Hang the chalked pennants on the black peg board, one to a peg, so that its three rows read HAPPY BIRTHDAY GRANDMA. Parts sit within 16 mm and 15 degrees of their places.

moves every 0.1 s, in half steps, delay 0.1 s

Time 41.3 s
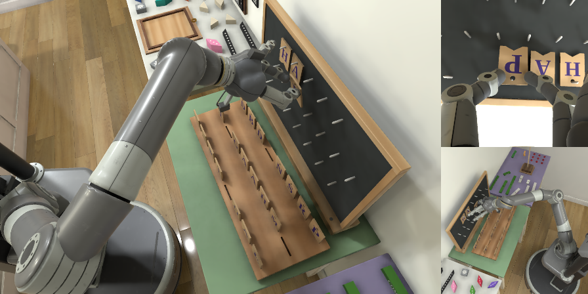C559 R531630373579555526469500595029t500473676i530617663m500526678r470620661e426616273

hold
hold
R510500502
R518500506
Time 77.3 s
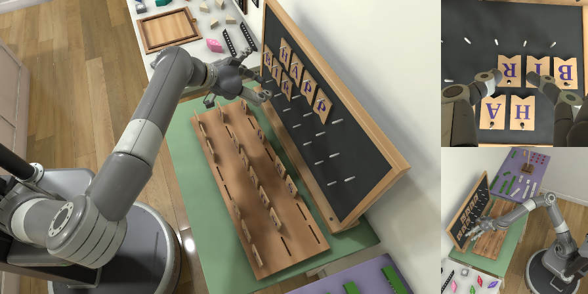C559 R513658398577558526468500595038t500468676i530625657m500530678r470624657e433617285

R410550528494498516500e500490518
R412550526494498516500e502492522
R412548528494498516500e504492524
R412548526494498516500e506494526
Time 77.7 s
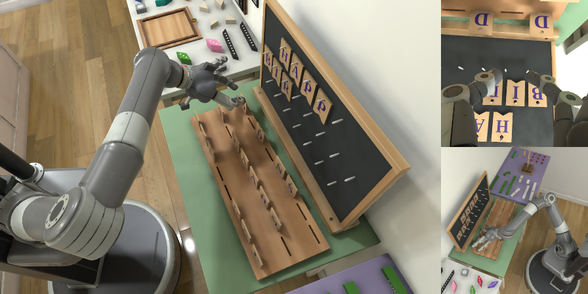C559 R493669404570567525467500594038t500468676i530625657m500530678r470624657e433615290

R416550526496498516500e508498528
R430556522496498514500e512506528
R450556518496498510500e514512524
R476550512498498506500e514516516
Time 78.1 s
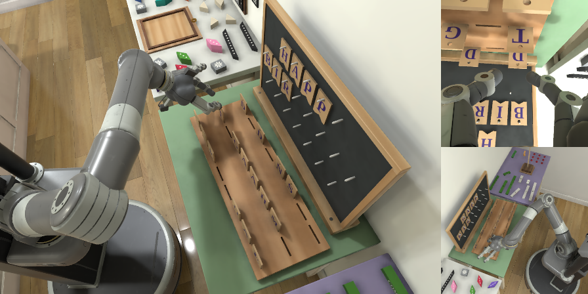C559 R476681409563574523465500594038t500468676i530625657m500530678r470624657e435616296

R496538504e512516508
R504520500
hold
hold
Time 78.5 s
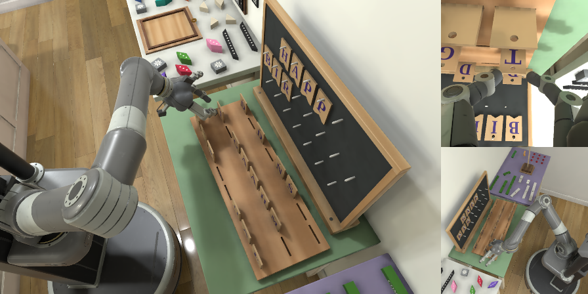C559 R475688410562575523465500594038t500468676i530625657m500530678r470624657e437618297

R508510502
R514522506
R518528508
R518524508t500504500m500496500
